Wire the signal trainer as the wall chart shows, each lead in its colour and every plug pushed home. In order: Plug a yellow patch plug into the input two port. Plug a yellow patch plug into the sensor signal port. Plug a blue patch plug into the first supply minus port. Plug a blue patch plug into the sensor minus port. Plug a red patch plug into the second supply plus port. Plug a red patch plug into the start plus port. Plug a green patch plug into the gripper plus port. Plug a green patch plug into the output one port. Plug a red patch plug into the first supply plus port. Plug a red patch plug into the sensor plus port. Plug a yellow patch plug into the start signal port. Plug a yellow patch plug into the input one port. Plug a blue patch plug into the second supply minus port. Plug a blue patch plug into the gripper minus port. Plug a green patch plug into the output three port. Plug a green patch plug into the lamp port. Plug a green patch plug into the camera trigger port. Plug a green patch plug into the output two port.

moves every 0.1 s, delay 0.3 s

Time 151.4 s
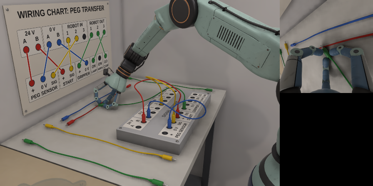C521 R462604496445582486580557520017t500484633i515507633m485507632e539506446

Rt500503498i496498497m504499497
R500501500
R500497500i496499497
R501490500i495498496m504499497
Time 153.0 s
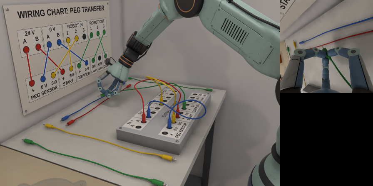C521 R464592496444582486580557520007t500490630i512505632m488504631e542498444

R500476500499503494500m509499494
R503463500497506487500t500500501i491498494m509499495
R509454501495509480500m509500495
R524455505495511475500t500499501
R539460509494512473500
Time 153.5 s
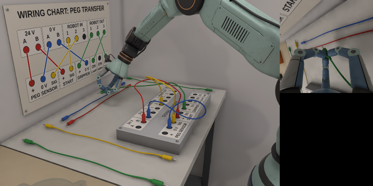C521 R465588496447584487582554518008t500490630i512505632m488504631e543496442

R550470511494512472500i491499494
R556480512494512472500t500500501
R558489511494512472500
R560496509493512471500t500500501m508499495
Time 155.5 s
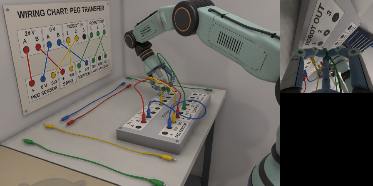C521 R530585496553575461568435467009t500489632i512506632m488505632e543512452

hold
Ri491499494
R500501500501500500500
R501504500502500500500t500499500
R501505500502500500500
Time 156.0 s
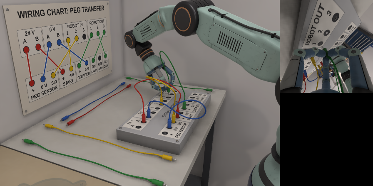C521 R530585496553575461568435467009t500489632i512506632m488505632e543512452

R500504500
R500505500501500500500m509499494
R500505500
R500505500
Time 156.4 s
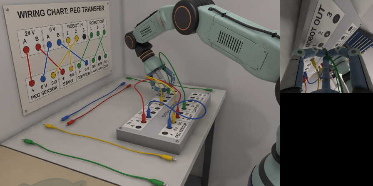C521 R530587496553576462568436465009t500488631i512506632m488505631e543511451

R500506500t500503497i493497496m506498496
R499506500
R499503500t500503498
R500499500t500501500
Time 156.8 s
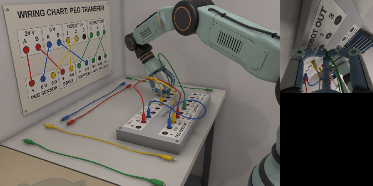C521 R530589496553576463568436465009t500489631i512506631m488506631e542512451

Rm507498496
hold
hold
hold
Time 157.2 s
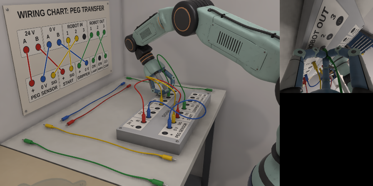C521 R530590496553576463568436465008t500490630i512506632m488505631e542512451

hold
R500500500499500500500
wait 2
R500500500
hold
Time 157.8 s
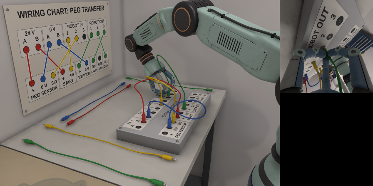C521 R530589496553576462568436466008t500490630i512505632m488505631e542513451

R500500500501500501500i494498496m506499497
R500500500504500505500t500501500i498499499m502500499
R501499500508499510500t500499500i501500500m499500500
R502498499510498512500t500498500i501501500m499501500
R502498498510499513500
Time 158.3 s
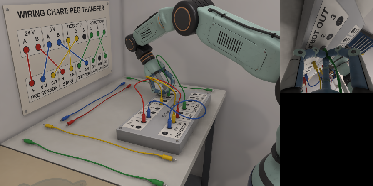C521 R530590496550579464570439464008t500491630i512506632m488505631e543509451

R502498499510499513500
R502498500510499512500
R502498499510498512500
R502498499509498512500
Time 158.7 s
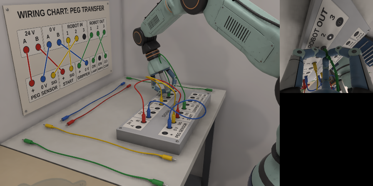C521 R531590495537590476580456459011t500489630i513506632m487506631e547496446

R502499500505499508500
R501500500502500503500
R500500500
Rt500497503i496499501m500502501
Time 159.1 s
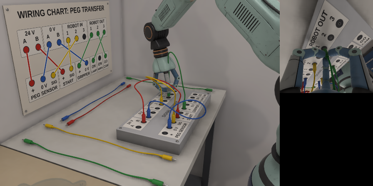C521 R531589495521597489587476456011t500488630i513506632m487506632e552483439

Rt500501500i495498497m505498497
Rt500505498i491496494m509496494
Rt500507496i490495492m511494493
Rt500507496m511494493
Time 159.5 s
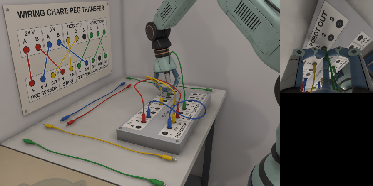C521 R531589495520597490587478456011t500487631i512506632m487507632e553482438

R499501500t500509494i489494491m512493491
R499503501
R500505501t500510493i488494490m513493490
R500507500t500511492i486493489m515492488
